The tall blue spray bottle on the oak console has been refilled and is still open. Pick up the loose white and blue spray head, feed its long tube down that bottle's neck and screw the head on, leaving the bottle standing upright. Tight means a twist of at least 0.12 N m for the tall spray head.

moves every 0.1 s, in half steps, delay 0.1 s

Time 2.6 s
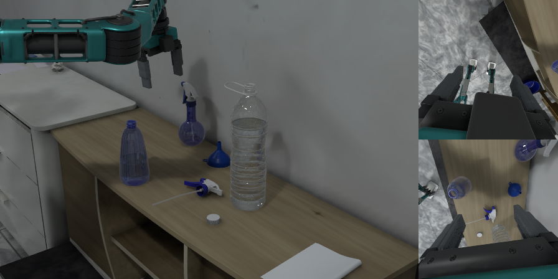C523 R469611615508599508573489568094e454566538 L343602632500600500599500486094e273558612

R536570487501574506500e495542503
R533574481499572506500e492542500
R532572475499570504500e493538497
R530572467499566504500e495536493
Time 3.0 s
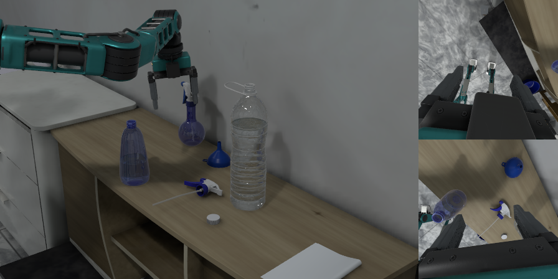C523 R477629612506600504599493510094e453575539 L343602632500600500599500486094e273558612

R529568464496562503500e494532489
R527564460496558501500e494532491
R522560459496554501500e493532487
R522554457496548501500e496524489
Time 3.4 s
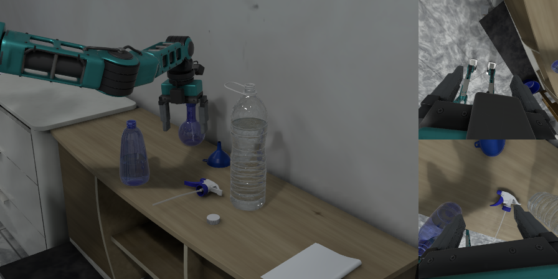C523 R483644603505600498593495464094e451583537 L343602632500600500599500486094e273558612

R519548462496542499500e496520491
R515542464494536499500e495518493
R512534467496530499500e498514492
R511526473498524498500e498510490
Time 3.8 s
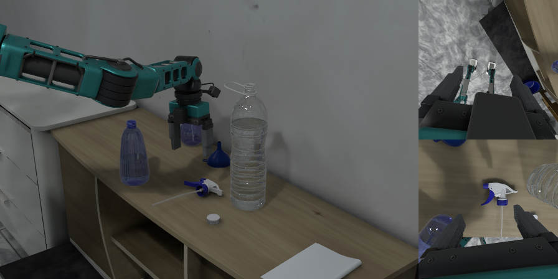C523 R487654596504600494579493439094e450588535 L343602632500600500599500486094e273558612

R506516480498516498500e499508494
R502510489498508500500
R501504496
hold
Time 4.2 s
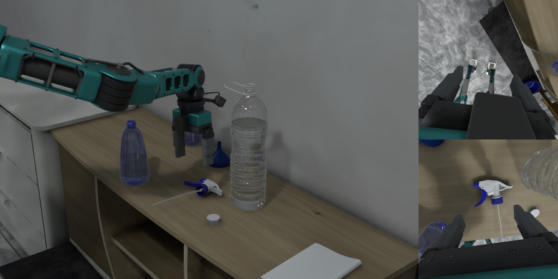C523 R489658591503600492570492429094e450590534 L343602632500600500599500486094e273558612

R500500500
hold
R500500500500500500491
R501504496
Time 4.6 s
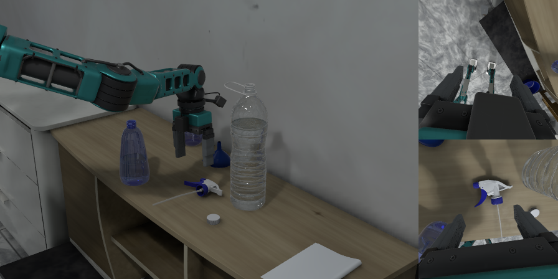C523 R489658591503600492570492429094e450590534 L343602632500600500599500486094e273558612

R505508493
R508514488500500498491
R509520484
R509522482500500500491
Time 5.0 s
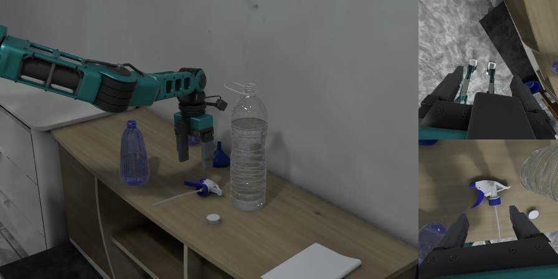C523 R490661589504600491570491429079e450590533 L343602632500600500599500486094e273558612

R511522482
R509524484500500500491
R507526484500500498500
R506530489500500498491
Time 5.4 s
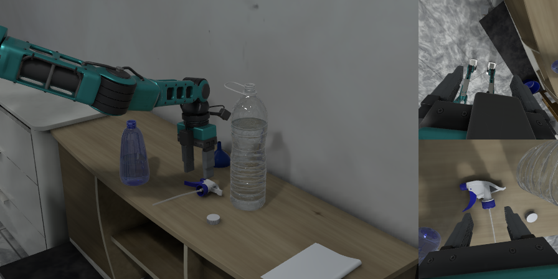C523 R492665586503600491570491429061e450591532 L343602632500600500599500486094e273558612

R505534493
R504536497500500500491
R502534500
R500528502
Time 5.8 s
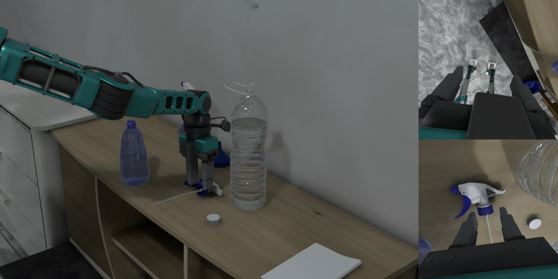C523 R493673584504600491570491429043e448594533 L343602632500600500599500486094e273558612

R502522502
R503516504
R501510504500500500491
R501504504
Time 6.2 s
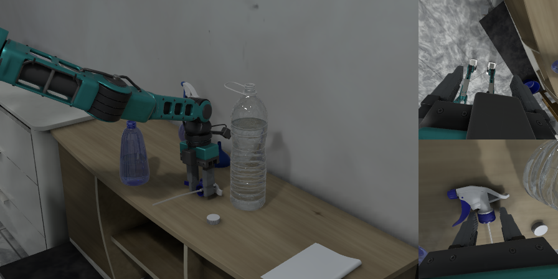C523 R493678584504600491570491429039e446596537 L343602632500600500599500486094e273558612

R502500502500500500491
R500500500
hold
R500492500500500500491
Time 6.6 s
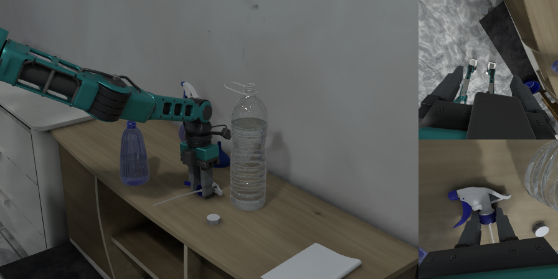C523 R493678585504600491570491429031e445597538 L343602632500600500599500486094e273558612

R500484500
R500470500
R498456502502500500500
R497442505508498498500
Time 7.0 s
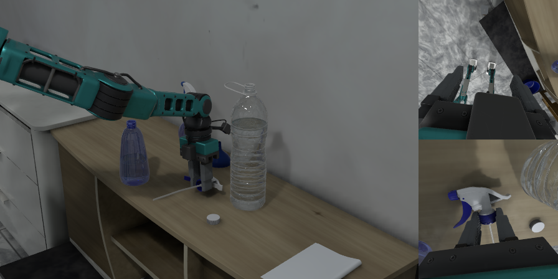C523 R493673585504600491570491429031e447595536 L343602632500600500599500486094e273558612

R493434507515494495500
R490430512527490491500
R487428519538484486500
R482430522544480485500
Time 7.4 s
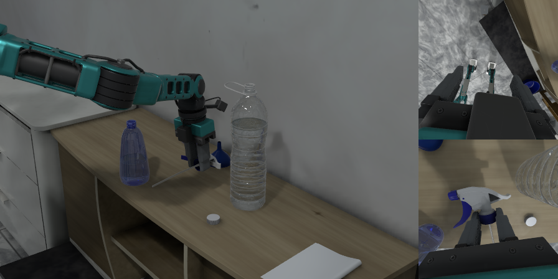C523 R492659587511599507574497433031e453585523 L343602632500600500599500486094e273558612

R474436525546480487500
R473438526546480487500e501346494 Le500502500
R474432524550478484500e487378495
R478426521556478483500
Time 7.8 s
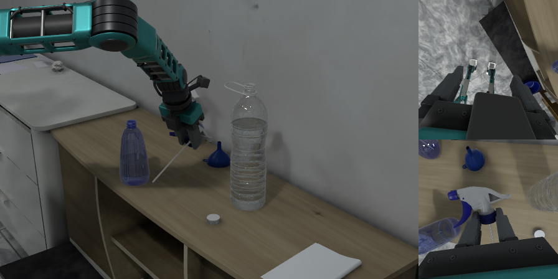C523 R486644592518589542584509446031e456554514 L343602632500600500599500486094e273558612

R479432516550480484500e486452468
R483438516544484485500e490482461
R484458511533488489500e494490479
R489474506519492494500
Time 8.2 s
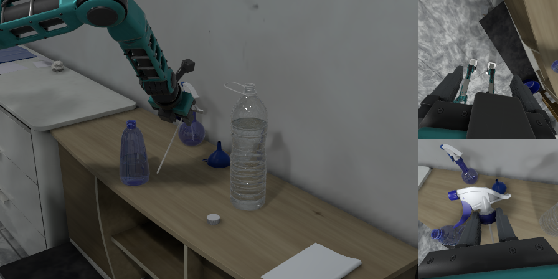C523 R482631595519568571591515461031e453541509 L343602632500600500599500486094e273558612

R495488505
R498496502502498500500
hold
hold
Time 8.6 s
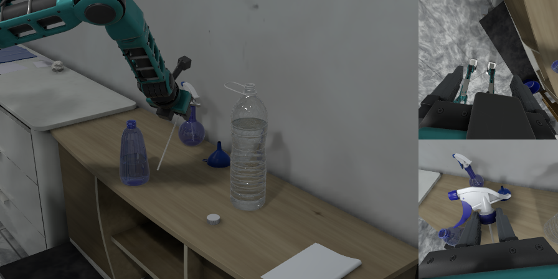C523 R480627596518561577593515466031e452539508 L343602632500600500599500486094e273558612

R495488503505502497500
R487474507513502491500
R476452511520504486500
R465432517527506482500
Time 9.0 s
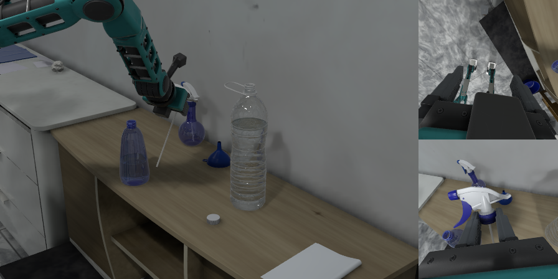C523 R478623597521555581593513466031e452538507 L343602632500600500599500486094e273558612

R455416519536508478500
R447406523542508475500
R441406522542510473500
R435410523540510474500
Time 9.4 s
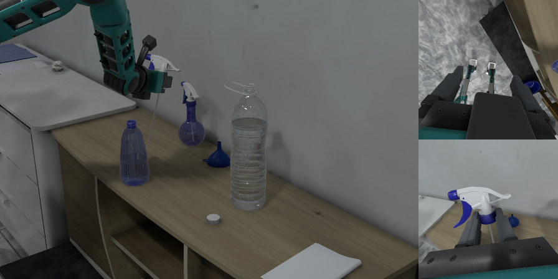C523 R468604602534526590593507463031e449531508 L343602632500600500599500486094e273558612

R431430524536508476500
R433452523533506481500
R445476519526504487500
R458494514518502490500
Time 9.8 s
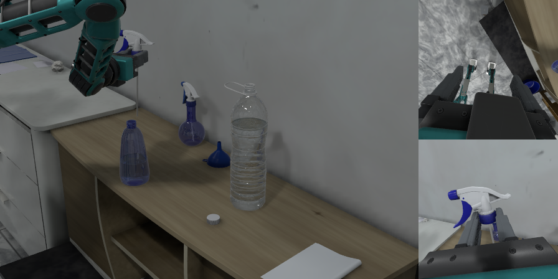C523 R454591606542497591591502458031e452539509 L343602632500600500599500486094e273558612

R471506508511500492500
R483512505505500495500
hold
R498502500
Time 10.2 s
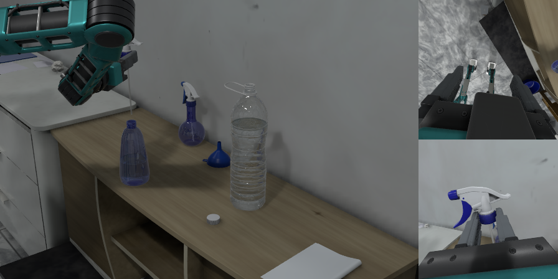C523 R448592608543489590590501457031e455551511 L343602632500600500599500486094e273558612

hold
hold
R500502500
R500506500
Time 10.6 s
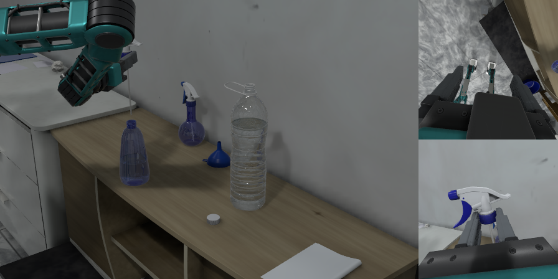C523 R448592608543489590590501457031e455551511 L343602632500600500599500486094e273558612

R500514500500500502500
R500518500
R500522500
R500526500
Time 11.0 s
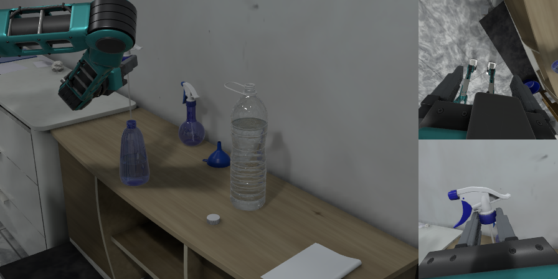C523 R448595608543489590590501457031e456553511 L343602632500600500599500486094e273558612

R500532500
R500538502
R499546504
R499554504
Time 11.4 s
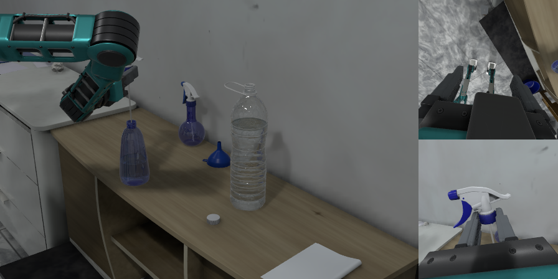C523 R448602608543489590590501457031e456560512 L343602632500600500599500486094e273558612

R499558504
R499560504
R498560502
R500556502
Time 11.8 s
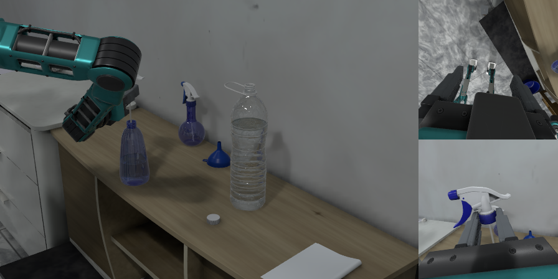C523 R448616609543489590590501457031e456572514 L343602632500600500599500486094e273558612

R500550502
R500544500
R500534500
R500522500
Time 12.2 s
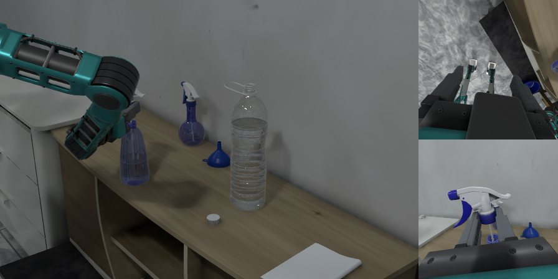C523 R448627609543489590590501457031e454582514 L343602632500600500599500486094e273558612

hold
hold
hold
R500500500
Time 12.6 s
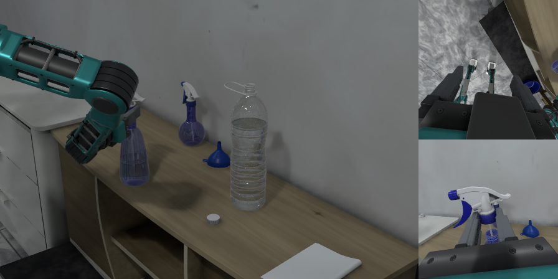C523 R448629609543489590590501457031e453584515 L343602632500600500599500486094e273558612

hold
R502506500495500503500
R502514502485498505500
R500518502479498508500
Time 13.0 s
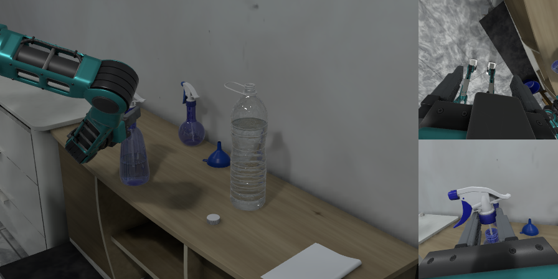C523 R448630609543493590590501457031e453584514 L343602632500600500599500486094e273558612

R501520504478500511500
R503518504481500508500
R502514502489500506500
R500512500495500503500
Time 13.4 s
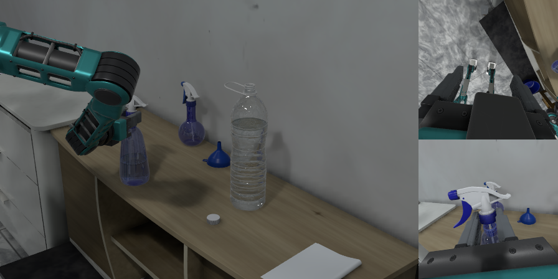C523 R449634610542508590591501458031e454579514 L343602632500600500599500486094e273558612

R500510500
R500506498
R500504498
R499502496
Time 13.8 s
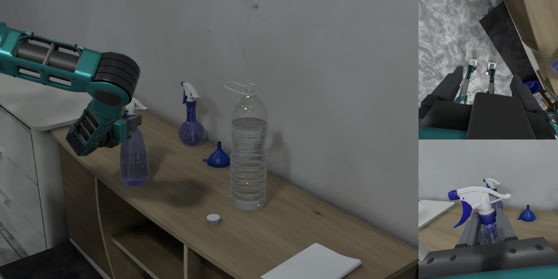C523 R448635610542510590591501458031e454580514 L343602632500600500599500486094e273558612

R497502496
R497500496
R497500496
R499500496504500499500
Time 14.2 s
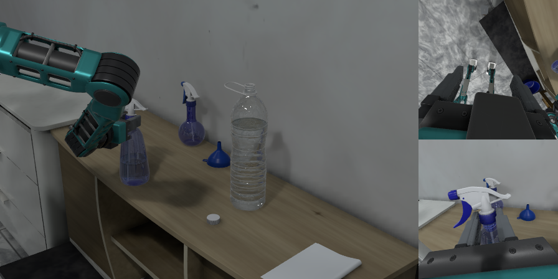C523 R448636609542510590591501458031e454580514 L343602632500600500599500486094e273558612

R499500496507500496500
R500502498513500493500
R500502500518500490500
R500502500520500490500
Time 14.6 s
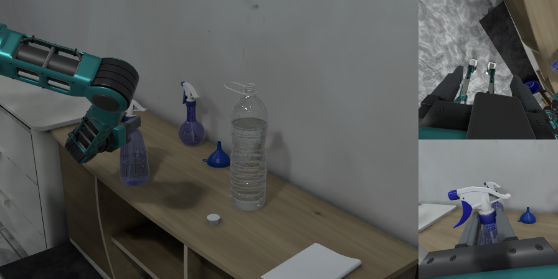C523 R448636609542502591591501458031e453582514 L343602632500600500599500486094e273558612

R500504500519500492500
R500508502511500496500
R500508502
R500504502
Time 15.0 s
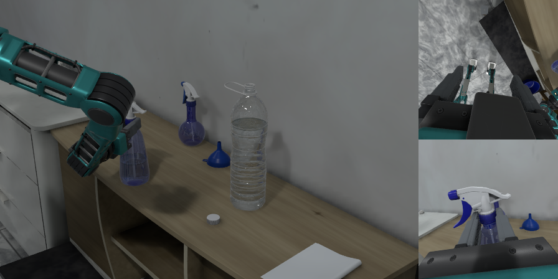C523 R448637609542489590591501458031e451590515 L343602632500600500599500486094e273558612

hold
hold
R500500500500500500510
R500500500500500500505
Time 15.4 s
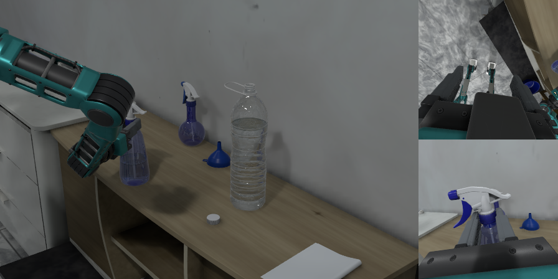C523 R448638609542490590591501458031e451590515 L343602632500600500599500486094e273558612

hold
hold
hold
hold
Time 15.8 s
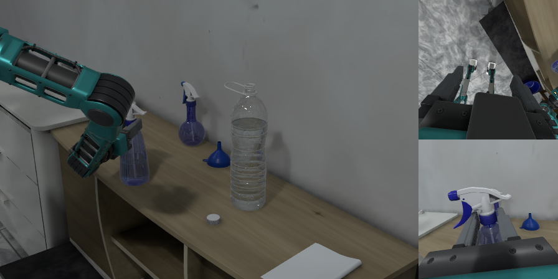C523 R448638609542490590591501458035e451590515 L343602632500600500599500486094e273558612

R500500500498500500500
R502502500491500504500
R501502496481500506500
R498502488
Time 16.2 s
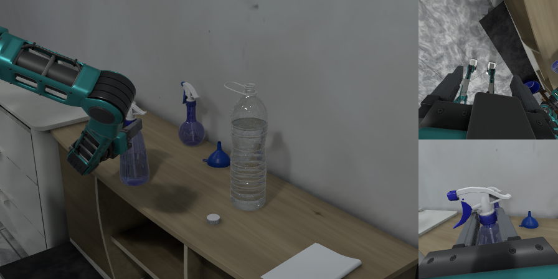C523 R448638609542495591591501458036e451589515 L343602632500600500599500486094e273558612

R492500481494500501500
R489500478
R489500478
R493502485
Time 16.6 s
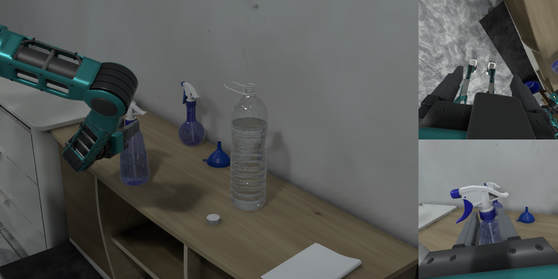C523 R447638605542500591591499458036e453585513 L343602632500600500599500486094e273558612

hold
hold
R496498493
R493496485501502504500
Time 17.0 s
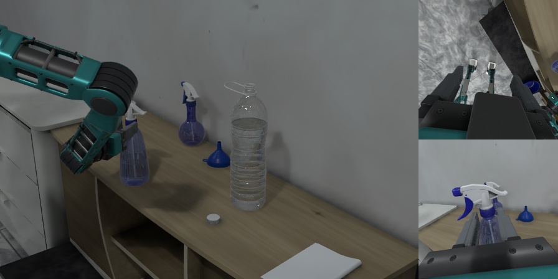C523 R446638603542500591591499458036e453584513 L343602632500600500599500486094e273558612

R491486477496508511500
R492474471488514521500
R495458473478522535500
R498448480472528544504
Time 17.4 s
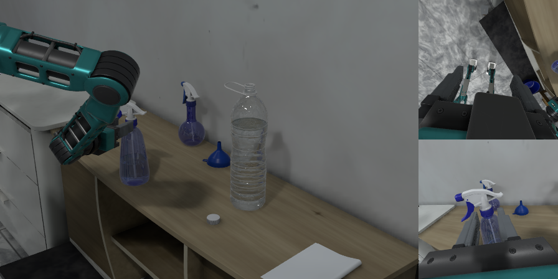C523 R444634598549512587587508450036e454579512 L343602632500600500599500486094e273558612

R500452490471530547500
R504462499471530547507
R507470507471530547500
R508476511473530546500
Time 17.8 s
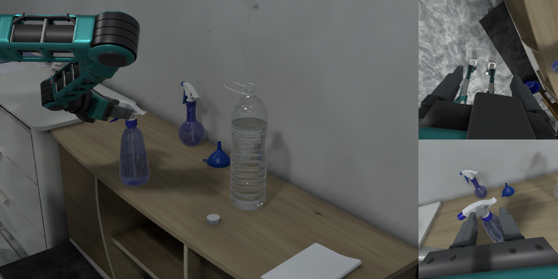C523 R445624596556548568567522429043e456560513 L343602632500600500599500486094e273558612

R509480515473530546503
R509478516471530547500
R505476517471530549500
R504480518469532551500
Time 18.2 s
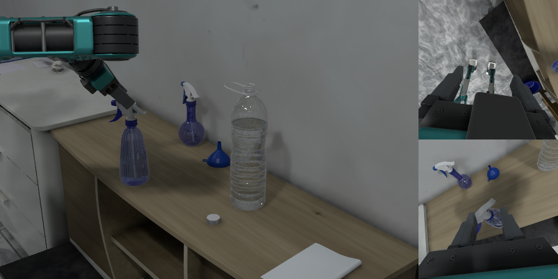C523 R446619599548574546544524414046e456559513 L343602632500600500599500486094e273558612

R504486520466534554500
R502498522466534556500
R500508522469532551500
R500512518475524540500
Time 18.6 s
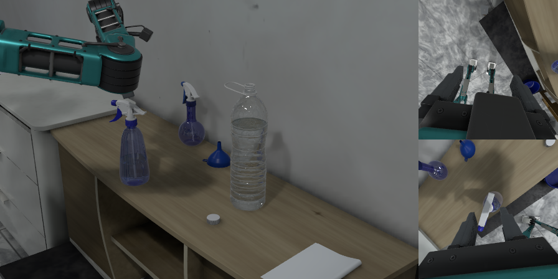C523 R447616604520597516512513402046e455577526 L343602632500600500599500486094e273558612

R498512513483516526500e489512545
R499508506490508512500e498494519
Re501494504
hold
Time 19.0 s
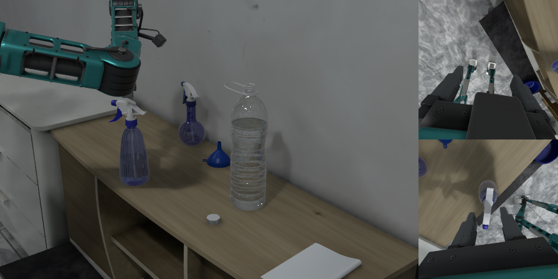C523 R447618607499600500498500400046e452582536 L343602632500600500599500486094e273558612

R502500500
hold
hold
R500508500
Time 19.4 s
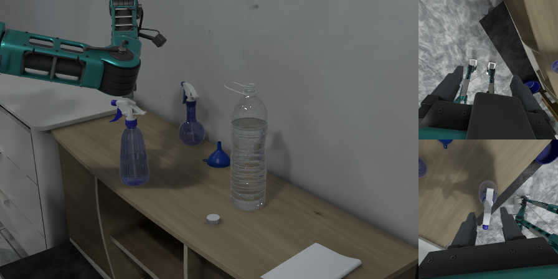C523 R447618607500600500498500400046e452582536 L343602632500600500599500486094e273558612

R502516500
R502530500500502500500
R500544502
R500554502
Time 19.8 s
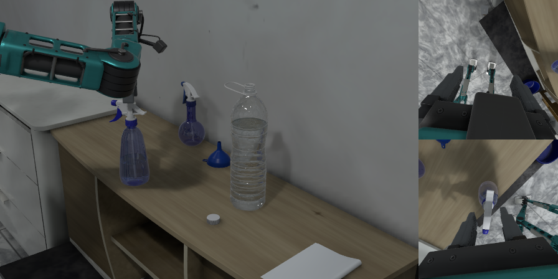C523 R448623607500600500497500400046e452582535 L343602632500600500599500486094e273558612

R500558500
R500552500
R500544500
R500530500
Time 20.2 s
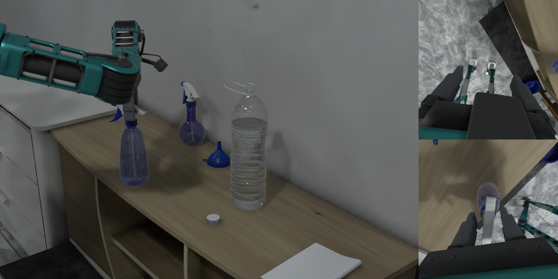C523 R448634607500600500497500400046e451586534 L343602632500600500599500486094e273558612

R500516500
R500506500
hold
hold
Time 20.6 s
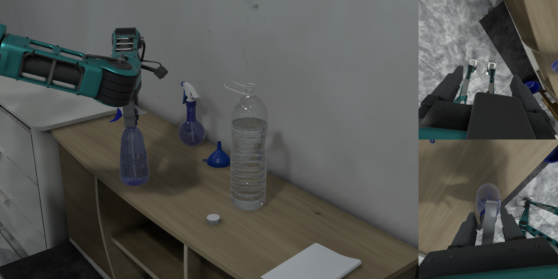C523 R448638607500600500497500400046e451587534 L343602632500600500599500486094e273558612

R500500500500500500460
R500500500500500500460
R500500500500500500460
hold
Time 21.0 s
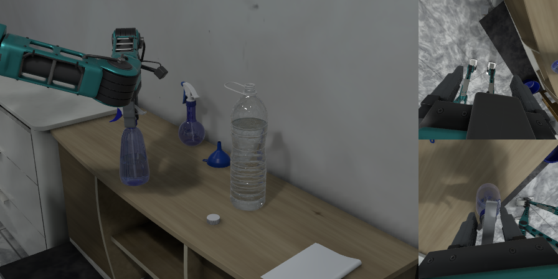C523 R448638607500600500497500400040e451587534 L343602632500600500599500486094e273558612

R500500500500500500464
hold
hold
hold
